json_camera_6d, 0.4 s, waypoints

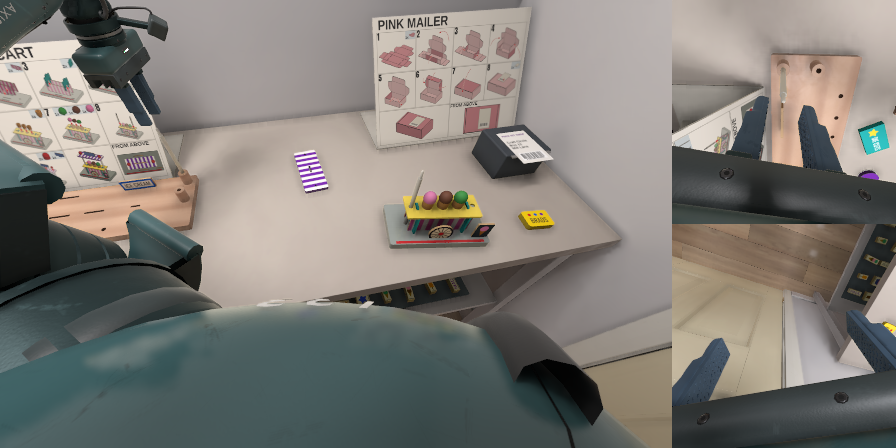R 442 70 115, 0 60 80, -67 -59 45, 110. L -358 -211 515, 0 61 79, 0 79 -61, 30. Base. Head 31 53. Camera 1277, 0 -61 -80
{"right": {"position": [0.442, 0.070, 0.115], "rotation": [-0.742, 0.533, -0.406, -0.670, -0.592, 0.448], "gripper": 0.110}, "left": {"position": [-0.358, -0.211, 0.515], "rotation": [1.000, 0.000, -0.006, -0.004, 0.793, -0.609], "gripper": 0.030}, "base": [0.000, 0.000, 0.000], "head": [0.535, 0.920]}

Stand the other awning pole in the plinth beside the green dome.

{"right": {"position": [0.442, 0.070, 0.115], "rotation": [-0.742, 0.534, -0.406, -0.670, -0.591, 0.449], "gripper": 0.110}, "left": {"position": [-0.360, -0.206, 0.523], "rotation": [1.000, 0.000, -0.002, -0.001, 0.794, -0.607], "gripper": 0.030}, "base": [0.000, 0.000, 0.000], "head": [0.521, 0.904]}
